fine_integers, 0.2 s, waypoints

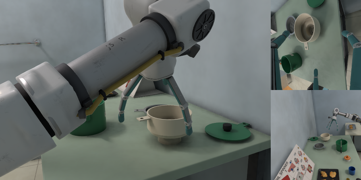R 620 -349 149, 28 50 -82, -58 -59 -56, 175, tips 0 -96 200, 83 48 200, -83 48 200. Base. Camera 350 -849 342, 37 90 -24, 92 -40 -4
62018,-34875,14852,-23684,9101,-1221,17490,0,-9620,19957,8323,4797,19961,-8321,4797,19962,0,0,0

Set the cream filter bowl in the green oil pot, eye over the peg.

65183,-32092,14986,-24186,7726,-1626,17490,0,-9617,19958,8319,4794,19963,-8318,4795,19963,-3,8,0
